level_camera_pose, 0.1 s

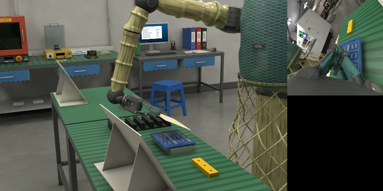R 42 512 1627, 84 30 -46, -41 90 -17, 1. Base. Camera 1468, -1 25 97, 100 2 0
R511628657584530454459590483001 B500500500

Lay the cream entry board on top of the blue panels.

R509636650587520454472595488000
